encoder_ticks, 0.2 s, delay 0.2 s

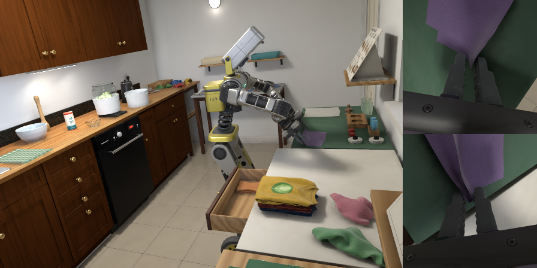R joints 75 22 -116 113 24 -83 26, 431 -67 827, 65 -7 -75, 75 -8 66, 13. L joints 56 51 -92 118 15 -64 -9, 454 169 827, 65 -7 -76, -75 8 -65, 13. Torso joints 426. Base. Camera 364 -1817 1501, -28 91 -31, 96 25 -14
2905,2296,732,3335,2321,1099,2340,13,2685,2628,998,3395,2217,1321,1949,13,426,0,0,2048

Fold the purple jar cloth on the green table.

2914,2304,750,3336,2371,1115,2315,27,2706,2624,1003,3392,2285,1310,1918,27,426,0,0,2048
